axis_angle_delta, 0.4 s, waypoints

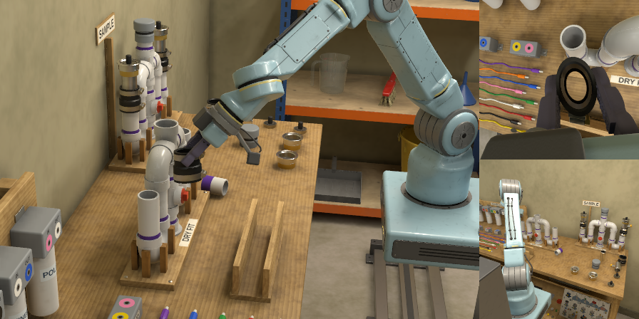R 584 417 266, 63 27 -72, 32 -94 -7, 31. Base. Camera 320 1758 903, 11 -90 -42, -99 -14 3

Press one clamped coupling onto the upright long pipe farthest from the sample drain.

position: 6.3 3.2 -0.1; rotation: -0.32 -0.27 -0.91 9.5; gripper: 2.3
base: 0.0 0.0 0.0
